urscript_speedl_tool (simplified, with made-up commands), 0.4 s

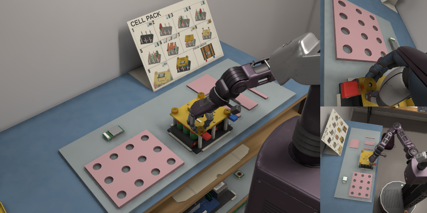R 95 742 762, 0 100 0, -100 0 2, 14, tips 6 26 103, 19 52 105, 8 52 105, -8 36 47, -18 35 43. Base. Camera 1708, -3 65 76, 100 4 0

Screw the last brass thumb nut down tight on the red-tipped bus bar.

speedl(in_tool([0.000, 0.001, 0.000, -0.01, 0.01, 0.02]), a=5)
rq_move(255)
set_thumb([0.003, 0.001, -0.001])
set_index([0.000, 0.000, 0.000])
set_middle([0.000, 0.000, 0.000])
set_ring([0.000, 0.000, 0.000])
set_little([0.000, 0.000, 0.000])
set_base([0.000, 0.000, 0.000])
